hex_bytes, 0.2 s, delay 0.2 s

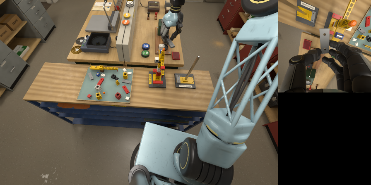R 204 529 724, 2 100 0, -97 2 -23, 22, tips 0 -22 175, 30 22 178, 0 23 178, -30 2 175. Base. Camera 1701, 0 87 49, 100 0 0

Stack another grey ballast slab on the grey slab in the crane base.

8F96B1A8D805812931F2A800800800800800800800800800800800800800800800
